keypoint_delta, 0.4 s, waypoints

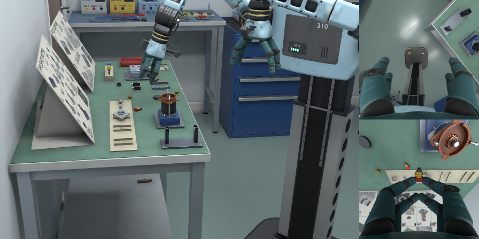R -108 506 1553, -32 95 -4, 14 1 -99, 9, tips 19 -12 130, 19 13 130, -19 5 128, -19 -6 128. L 229 384 1310, 0 100 0, -80 0 60, 112, tips 19 66 131, 19 -66 131, -19 -66 131, -19 66 131. Base. Camera 657, 1 40 92, 100 -2 0

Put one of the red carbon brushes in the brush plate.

R529523443504502489501501507t500513494i500478489m500486492r500514492 L500500500499500500499500500 B500500500
